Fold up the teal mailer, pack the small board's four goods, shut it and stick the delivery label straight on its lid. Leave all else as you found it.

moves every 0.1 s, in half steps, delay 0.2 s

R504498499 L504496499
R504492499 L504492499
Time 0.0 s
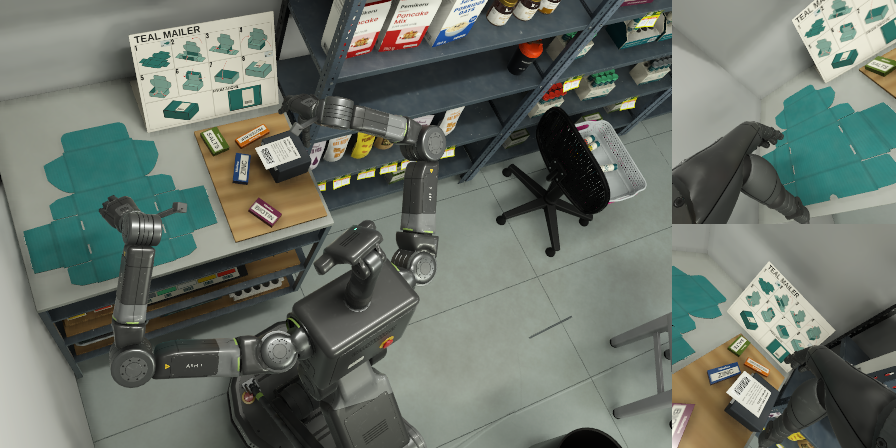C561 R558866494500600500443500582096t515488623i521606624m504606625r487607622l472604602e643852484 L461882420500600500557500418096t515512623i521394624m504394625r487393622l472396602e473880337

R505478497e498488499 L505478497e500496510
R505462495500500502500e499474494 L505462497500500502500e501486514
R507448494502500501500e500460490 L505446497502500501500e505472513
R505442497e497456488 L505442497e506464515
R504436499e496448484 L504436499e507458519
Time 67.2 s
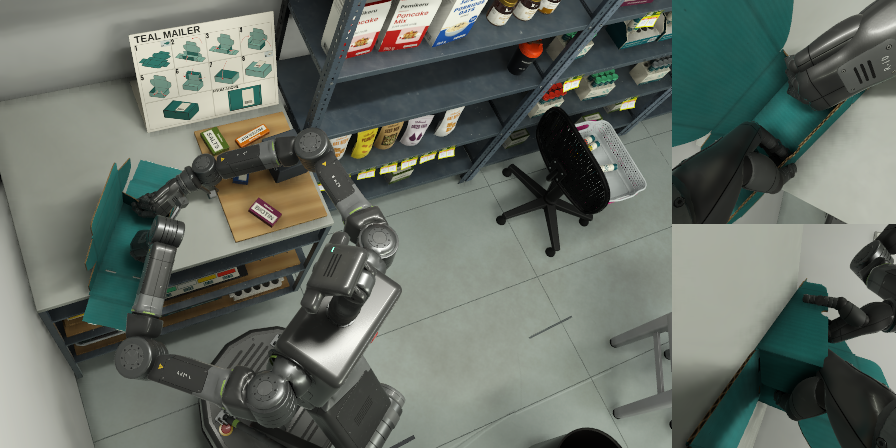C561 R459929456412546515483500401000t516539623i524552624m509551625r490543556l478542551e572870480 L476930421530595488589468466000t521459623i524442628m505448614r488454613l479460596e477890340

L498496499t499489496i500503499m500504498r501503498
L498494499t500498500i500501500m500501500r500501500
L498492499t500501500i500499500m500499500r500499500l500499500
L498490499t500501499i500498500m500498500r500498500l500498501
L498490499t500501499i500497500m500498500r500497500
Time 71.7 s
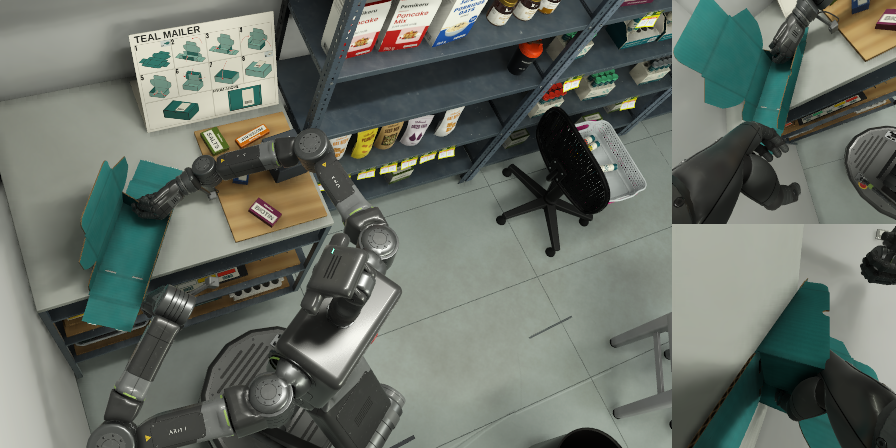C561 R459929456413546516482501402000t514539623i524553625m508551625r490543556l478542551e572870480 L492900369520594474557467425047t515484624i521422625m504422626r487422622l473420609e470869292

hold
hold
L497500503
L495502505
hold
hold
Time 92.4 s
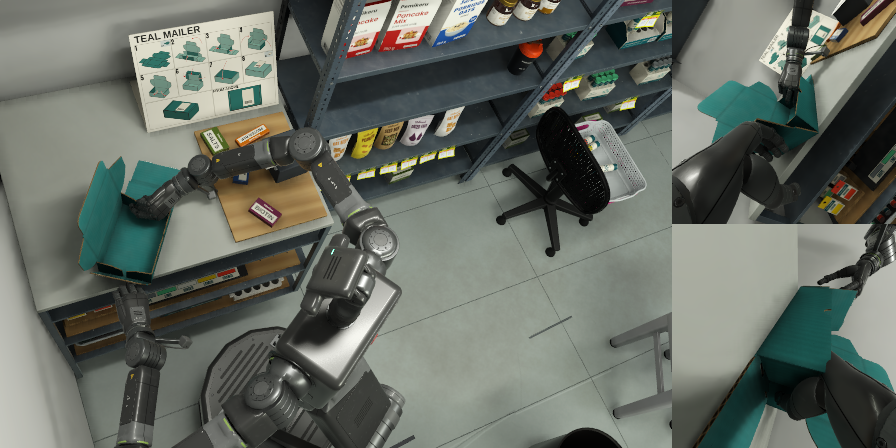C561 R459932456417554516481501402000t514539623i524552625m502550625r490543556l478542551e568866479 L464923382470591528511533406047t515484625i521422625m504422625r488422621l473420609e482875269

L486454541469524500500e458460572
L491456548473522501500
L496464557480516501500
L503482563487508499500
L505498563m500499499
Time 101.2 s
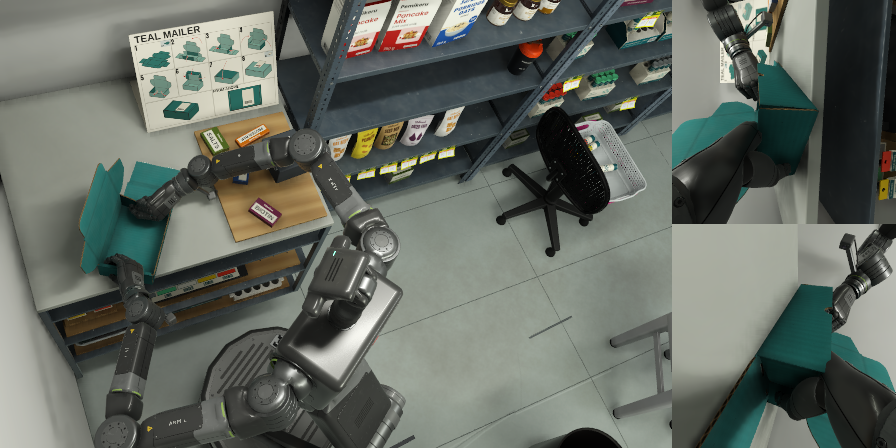C561 R459932455417554516481501402000t514539624i524552625m502550625r490543556l478542551e568866478 L451932403433571520482510402007t513453624i521431625m504433625r488431621l473430609e473883295

hold
Lt504488495
Rt503517494i498492497m503492496 Lr500501500
R499524504t501506498i499497499m502497499 Li500499500
R499522504t500499500i500501500m499500500
R499518504t500499500m498501500 Lr500501500
R500508506t500499500i500502500m498502500
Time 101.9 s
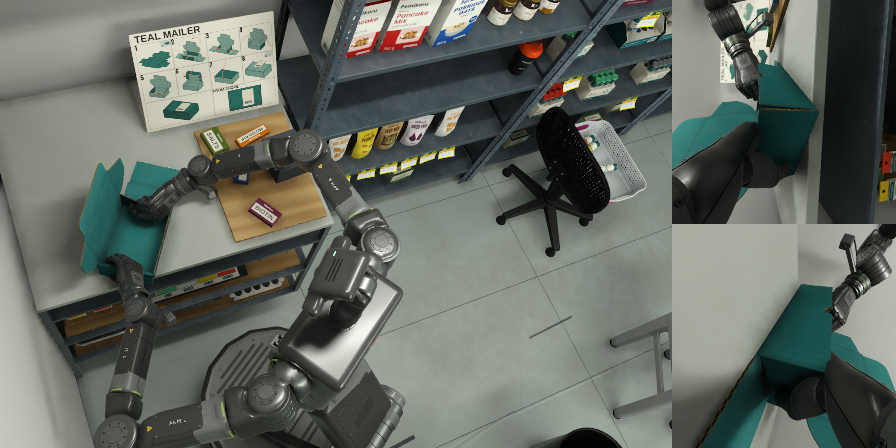C561 R459932455417554517481501402000t513538624i524552625m503550625r490543556l478542551e568866478 L450932404434572520482511402007t512454623i521431624m504433625r488431621l473430609e473883295

R502472516500496510500t500499500i500503500m499503500
R505430528499494511500t501495500i500508500m500508500r500499502l500499502 Lr500502500
R508398549498494509500t501488500i500513500m500514500r500499504l500498503
R511400561499492504500t501485500i500516500m502517500r501497505l501497504 Ll500501500
R493420564t501490500m503513500r500499506l501499505
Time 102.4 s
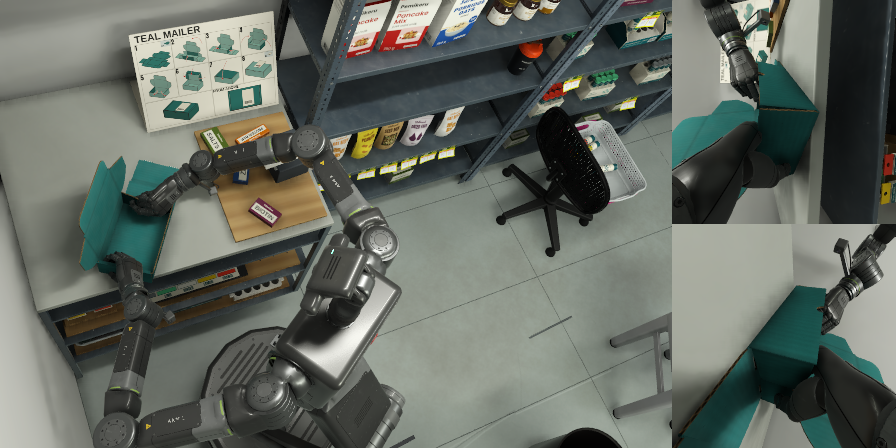C561 R460928457416553516482501402004t513536624i524555625m501553625r490543556l478542551e570863480 L450932405434572521481511402007t512453623i521430624m504432625r488431622l473429609e472883296

R470444555500496502500m503508500r500500504 Lt504489496l500501500
R448468540m503503500r500501504l500500503
R437484528r500500502
R432492523l500500501 Ll500501500
R442492523500500500500m501500500r500499501l501500501
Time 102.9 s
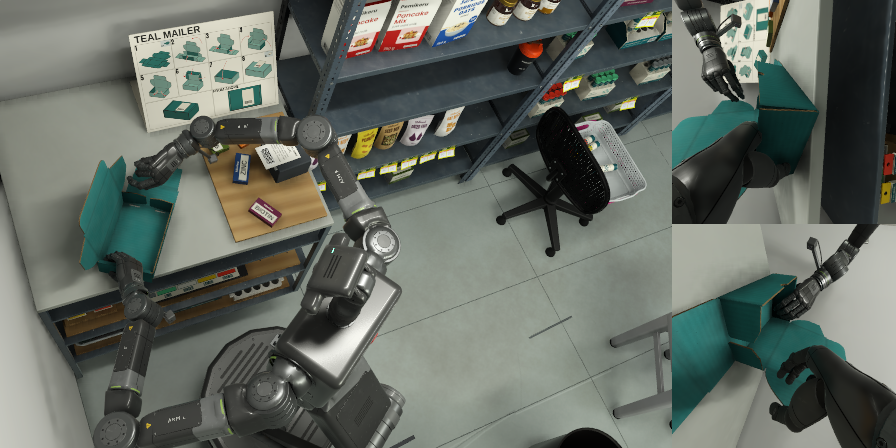C561 R456908471414550511487500401035t515522624i524572625m505572625r490541564l478540558e569854480 L450932405434572520482511402007t512453623i521430624m504432625r487431622l473429609e472883296

R493486522
R553478522
R589474527r500500501e593450557
R592474522
R559484514
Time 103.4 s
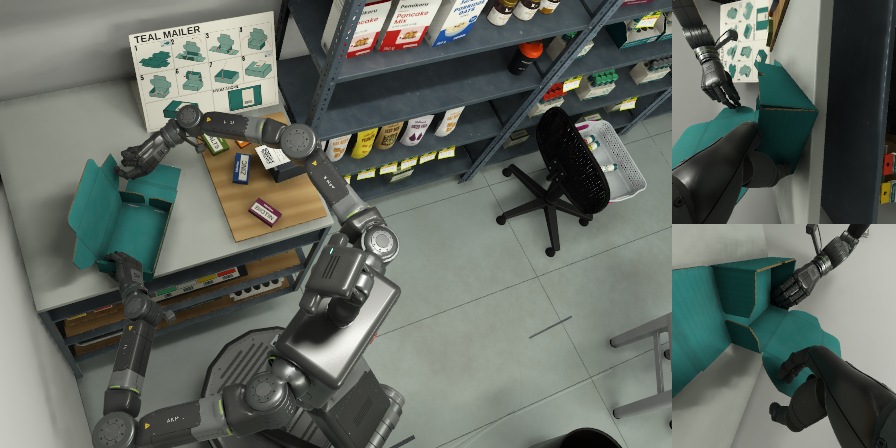C561 R449905475414550511488500401036t515521624i524572625m506573625r490540565l479539559e564854476 L450932405434572520482511402007t512452623i521430624m504432625r487431622l473429609e472883296

hold
R498502500
L499532496
R498502500
Rt500499501i500502501
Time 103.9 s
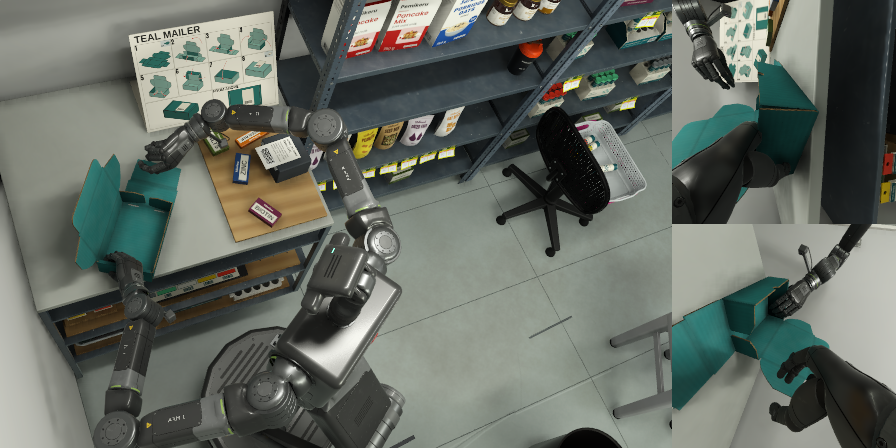C561 R464900479414550511487500401036t515521624i524572625m507572625r490540566l479539559e576848483 L450932405434572520482510402007t512452623i521430624m504432625r487431622l473429609e472883296

Rt500492502i499510502m500505501r500499505l500499501
Rt500480502i498522502m499517502r499501525l501498514
Rt500472499i497525500m498527501r496527550l499509538
Rt501474497i498523497m498527499r496553550l495541547
Rm498519498r498564530l491566528
Rr501538508l492556506
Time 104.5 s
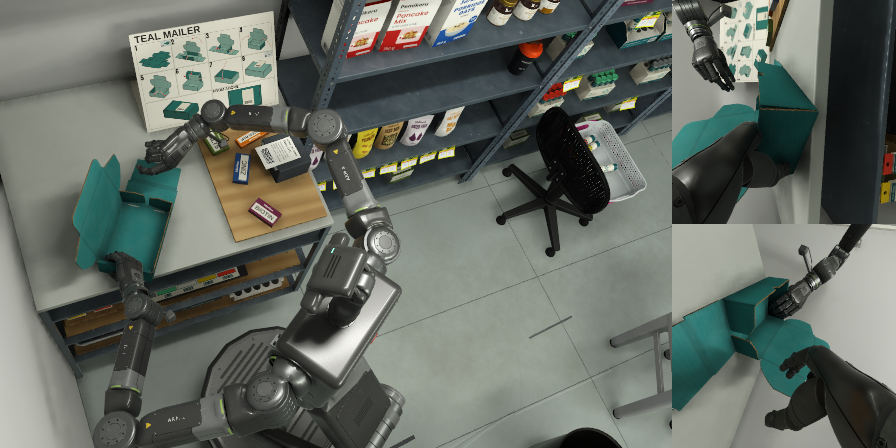C561 R464901479414550511488500401062t515509626i523588628m506583627r490538581l480537567e576848483 L450932405434572520482510402007t512452623i521430624m504432625r487431622l473429609e472883296

Rr501518498l498530493
Rr500508498l500509496
L498500500500500500500
hold
Rr500501500 Lt504489496i500501500r500503499
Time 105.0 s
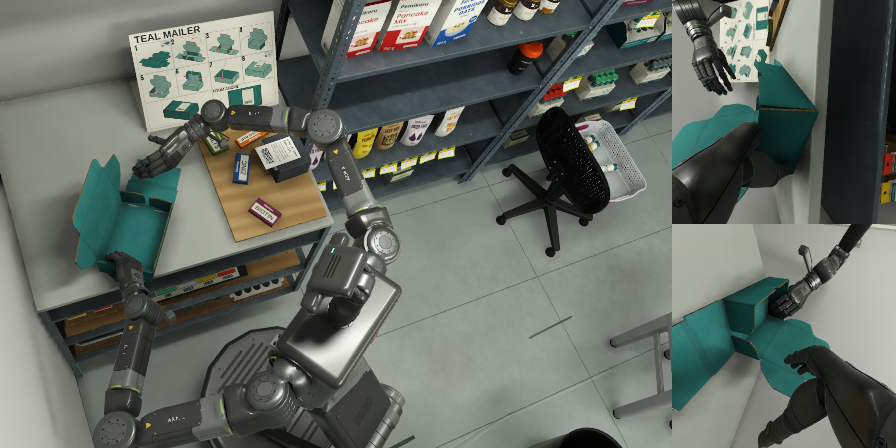C561 R464901479414550511488500401096t515488623i521605624m504607625r487603622l472603603e576848483 L450932405434572520482510402007t512452623i521430624m504432625r487431622l473429609e472883296

hold
hold
hold
Lt502490496m500504499
L502498500500500500500
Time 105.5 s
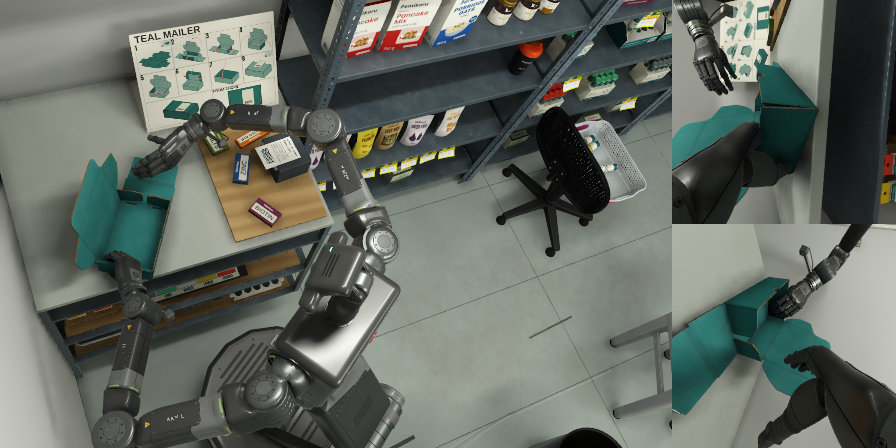C561 R463901479414550511488500401096t515487623i521605624m504607625r487607622l472604602e576848483 L450931405434573520482510402006t513451623i521430624m504431625r487431622l473429609e472883296

hold
hold
hold
Rt500503501i500497501m500496500r500497500l500498501 Lt502489496l500501500
Rt500509502i500491501m500491500r500491500l501494503 Li500502500
Rt500511501i500488501m500488500r500488500l501492504
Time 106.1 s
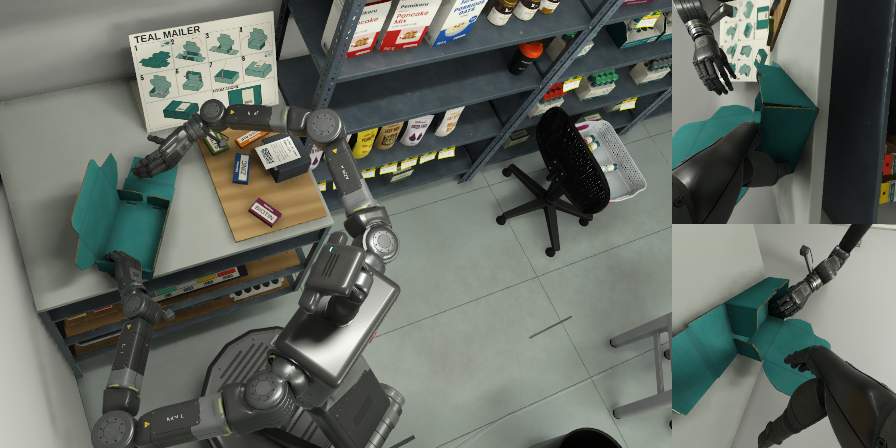C561 R463901479414550511488500401096t515487623i521605624m504606625r487607622l472604602e576848483 L450931405435573519482510402006t513451623i521430624m504431625r487431622l473429609e472883296

Rt500511501i500488500m500488500r500488500
Rt499511500i500490500m500488500r500488500l500496502 Lt501490496i500501500
Rt499511500i500489500m500488500r500488500l500493503 Lt501491497
Rt500511500i500489500m500488500r500488500l500488503 Lt501493497i500499500
Rt500510500i500489500m500488500r500488500l500484502 Lm500503499
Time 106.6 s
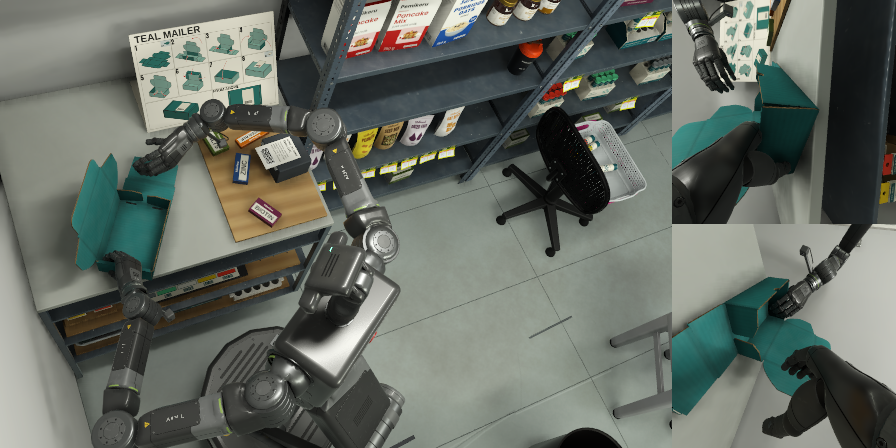C561 R463901479414550511488500401071t515503625i521588626m504589625r487590622l472596607e576848483 L450931405435573519482510402006t513451623i521430625m504431625r487431622l473429609e472883296

Rt500510500i500488500m500488500r500488500l500487500 Lt501494498r500502499
Rt500509500i500488500m500488500r500488500l500490499
Rt500509500i500494500m500495500r500495500l500491500 Lt501491497i500501500
Rt500509500i500495500m500495500r500495500l500494500
Rt500505499i500495499l500496500 Lm500504499r501501500
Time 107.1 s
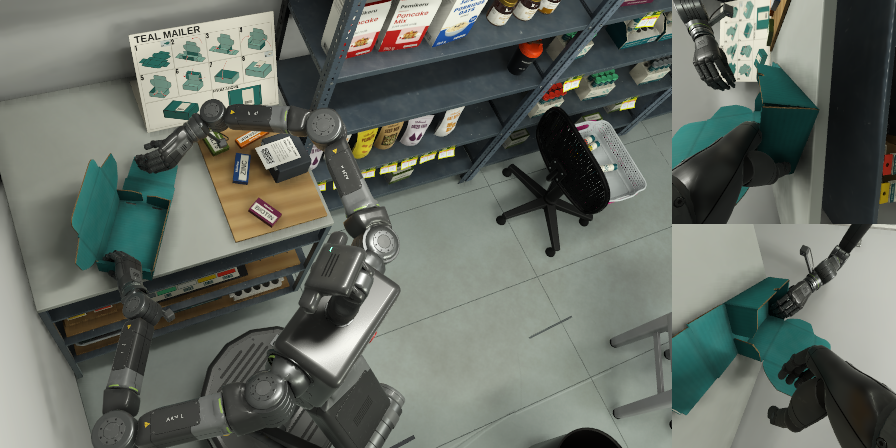C561 R463901479414550511488500401040t515517625i521572626m504572625r487573622l472577609e576848483 L450931405435573520482510402007t513452624i521429625m504431625r487431622l473429609e472883296

Rt501517495i499489497m500492498l500498500 Lt501493497
Rt500501500i500499500m500499500 Lt500494498i500499500m500503499
Rt501510498i500496499m500498499 Lt500495498
Rt500494502i500506501m500503501
Lt500497499i500499500m500502499
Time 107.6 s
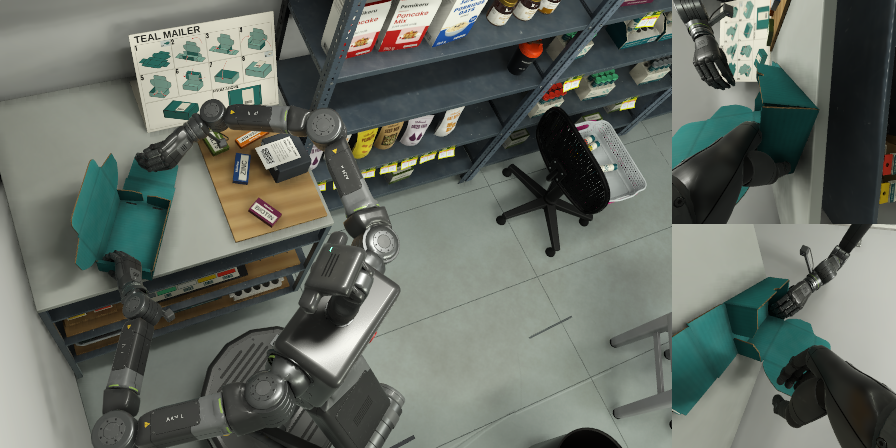C561 R463901479414550511488500401018t515531623i521563625m504565625r487568622l472570609e576848483 L450931405435573519482510402007t513452624i521429625m504431625r488430622l473429609e472883296

hold
Lt500495498i500501500m500503499
Lt500493497l501500500
Lt500492497i500502500
hold
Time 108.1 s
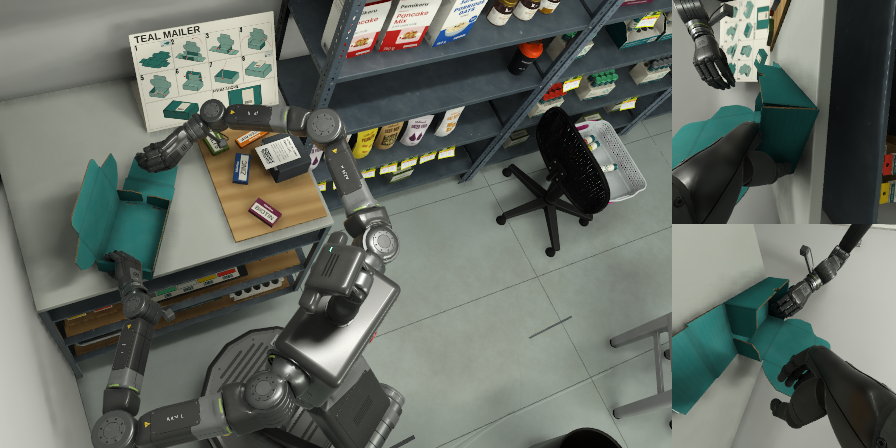C561 R463901479414550511488500401026t515527624i521567625m504567625r487568622l472570609e576848483 L450931406435573519482510402008t512452624i521429625m504431625r488430622l473429609e472883296

hold
R501498498 Lt500494498
Li500499500l499500500
Lt500495498
hold
Lt500496498
Lt500495498i500501500
L502504500499498502500t501489496i500504499m500504499
L509516504498496507500t502480491i500508498m500507498r500503499l500501500
L514524507494492510500t504472486i500512497m500509497r500504499l500502500
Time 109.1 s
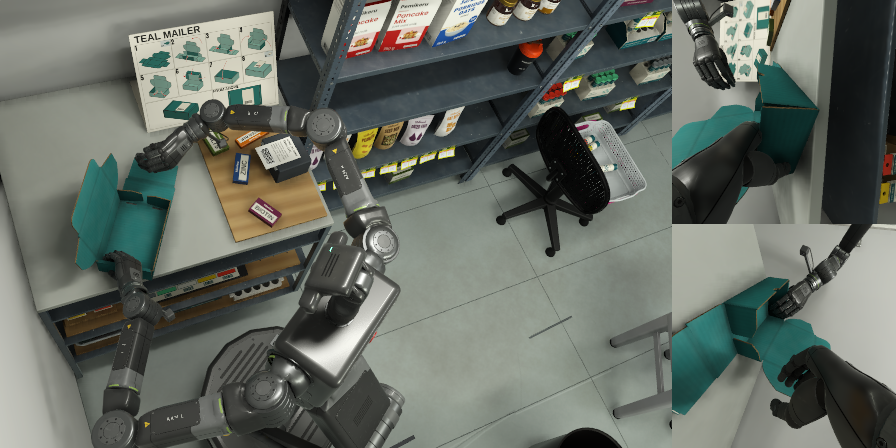C561 R463901479414550511488500401026t515526624i521567625m504567625r487568622l472570609e576848483 L450931406435573519482510402008t512452623i521429625m504431625r488430622l473428609e472883296

L514522507492492508500t505469483i500512497m500510497r500505499
L511518503489492507500t508466480i500513496m500511496
L509516502489492507500r500506498
L507512502489492505500
L507510502487492505500
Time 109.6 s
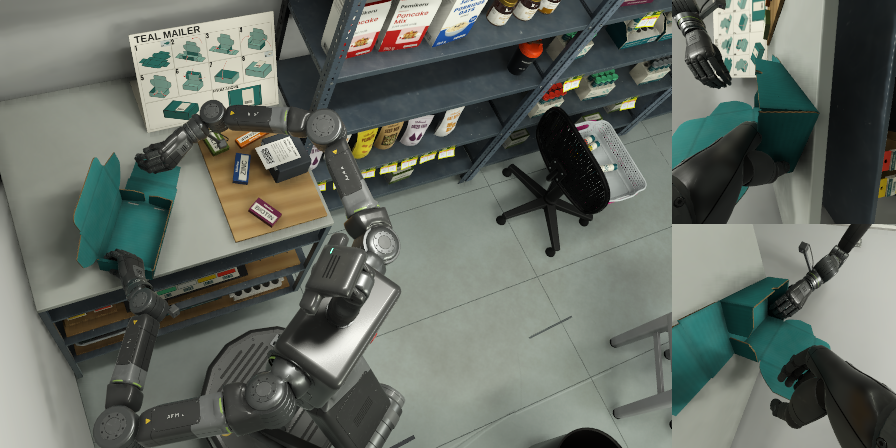C561 R463901478414550511488500401026t515526624i521567625m504567625r487568622l472570609e576848483 L450932406432572513488507401004t511450623i521432624m504431625r488430622l472428610e472885300

R506494500495504497500 L503508503489494505500
R519488503485512491500 L496508507493502504500
R532480504478520485500 L486510512497510503500r500504499l500502500
R539476507473524482500 L481510513497514503500
R538476505473526482500 L478510512497514503500
